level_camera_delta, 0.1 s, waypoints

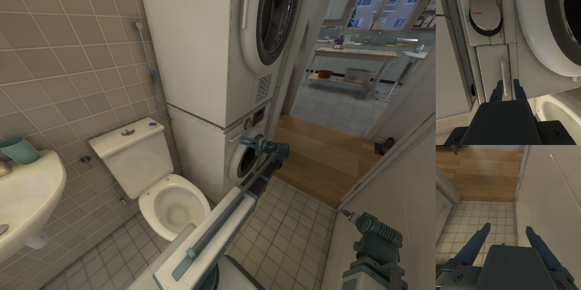R 594 643 287, 49 71 50, 71 0 -70, 80. L 149 530 694, -70 24 67, 18 97 -15, 22. Camera 1295, 0 63 78, 100 0 0

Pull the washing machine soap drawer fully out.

R500500500499500500500 L474499521498500498500
